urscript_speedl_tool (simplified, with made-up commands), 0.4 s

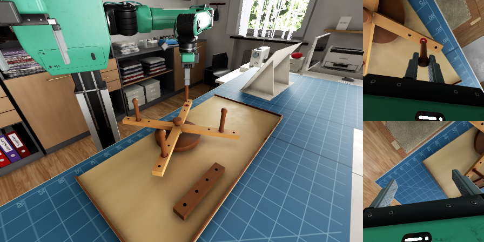R -339 97 403, 0 100 0, 91 0 41, 110. L 21 253 694, 0 100 1, -4 -1 100, 20. Base. Camera 440, 0 55 84, 100 0 0

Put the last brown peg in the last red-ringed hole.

right: speedl(in_tool([0.000, 0.000, 0.000, 0.00, 0.00, 0.00]), a=5)
right: rq_move(0)
left: speedl(in_tool([-0.001, 0.001, 0.005, 0.00, -0.01, 0.00]), a=5)
left: rq_move(219)
set_base([0.000, 0.000, 0.000])
